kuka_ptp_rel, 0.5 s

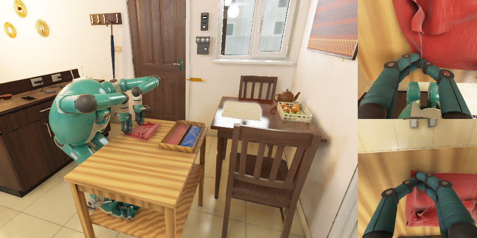R joints 130 60 -88 130 98 -78 6, 383 -80 778, 0 0 -100, 0 100 0, 0, tips 0 -7 146, 12 6 148, -12 5 147. L joints 119 59 -75 128 -86 87 6, 392 81 778, 1 0 -100, 0 -100 0, 0, tips 0 9 146, 12 -4 148, -12 -6 147. Torso joints 291. Base. Camera 1073 -1063 1356, -29 87 -39, 95 31 -1

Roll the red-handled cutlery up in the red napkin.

R: PTP_REL {A1 0.56, A2 0.27, A3 0.56, A4 0.04, A5 0.92, A6 -0.50, A7 -0.14}
R: GRIP(0.2)
R: SET_thumb({thumb_x 0.0, thumb_y 1.3, thumb_z -0.6})
R: SET_index({index_x 0.0, index_y -1.3, index_z -0.5})
R: SET_middle({middle_x 0.0, middle_y -1.1, middle_z -0.6})
L: PTP_REL {A1 0.55, A2 0.12, A3 0.51, A4 -0.04, A5 0.85, A6 0.43, A7 -0.01}
L: SET_thumb({thumb_x 0.0, thumb_y -9.3, thumb_z -4.1})
L: SET_index({index_x 0.0, index_y 5.6, index_z -3.2})
L: SET_middle({middle_x 0.0, middle_y 6.5, middle_z -2.9})
